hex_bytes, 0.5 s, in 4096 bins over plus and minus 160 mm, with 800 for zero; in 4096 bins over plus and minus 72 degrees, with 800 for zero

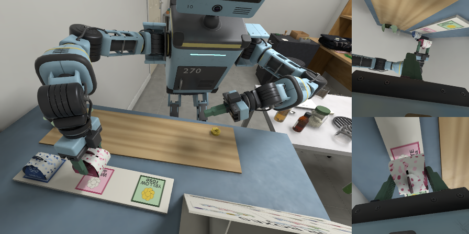R -218 421 290, 0 100 1, 17 -1 98, 67. L 135 358 454, -94 33 -11, 12 0 -99, 0. Base. Camera 534, 4 64 76, 100 -7 0

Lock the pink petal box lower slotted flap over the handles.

8237DB9237FB8088036E5800800800800800800FF0800800800
